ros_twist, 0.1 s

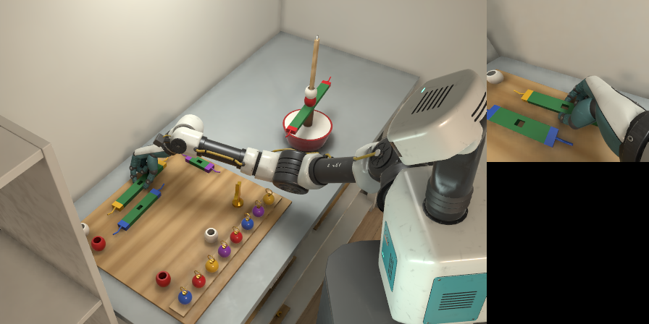R 648 -484 23, 29 45 -85, 84 -54 0, 14, tips 16 25 125, 15 65 126, 6 44 74, -10 40 66, -21 39 60. Base. Camera 370 509 1074, -1 -71 -70, -100 2 0

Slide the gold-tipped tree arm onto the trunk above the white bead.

twist: {linear: {x: 0.000, y: 0.000, z: 0.000}, angular: {x: 0.00, y: 0.00, z: 0.00}}
gripper: {position: 0.000}
thumb: {thumb_x: 0.012, thumb_y: 0.105, thumb_z: -0.072}
index: {index_x: 0.022, index_y: -0.096, index_z: -0.075}
middle: {middle_x: 0.000, middle_y: 0.000, middle_z: 0.000}
ring: {ring_x: 0.000, ring_y: 0.000, ring_z: 0.000}
little: {little_x: 0.009, little_y: 0.002, little_z: -0.002}
cmd_vel: {linear: {x: 0.000, y: 0.000}, angular: {z: 0.00}}
